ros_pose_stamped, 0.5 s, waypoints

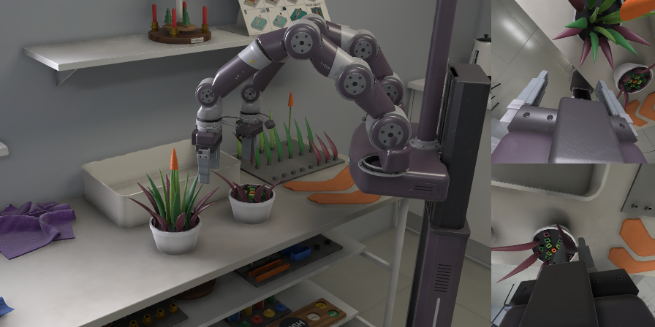R 489 -148 187, 1 -2 -100, -35 -94 2, 22. L 523 238 284, 0 0 -100, 0 -100 0, 94. Base. Camera 143 1649 922, 18 -90 -39, -98 -20 2
right_pose: {position: {x: 0.4887, y: -0.1483, z: 0.1873}, orientation: {x: 0.984, y: -0.176, z: 0.005, w: 0.009}}
right_gripper: {position: 0.0217}
left_pose: {position: {x: 0.5231, y: 0.2378, z: 0.2835}, orientation: {x: -1.000, y: 0.000, z: 0.001, w: 0.001}}
left_gripper: {position: 0.0940}
base: {forward: 0.0000, left: 0.0000, turn_left: 0.000}

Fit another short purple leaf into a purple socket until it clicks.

right_pose: {position: {x: 0.5227, y: -0.0773, z: 0.1621}, orientation: {x: 0.989, y: -0.150, z: 0.008, w: 0.003}}
right_gripper: {position: 0.0000}
left_pose: {position: {x: 0.5233, y: 0.2381, z: 0.2833}, orientation: {x: -1.000, y: 0.000, z: 0.001, w: 0.001}}
base: {forward: 0.0002, left: 0.0000, turn_left: 0.000}
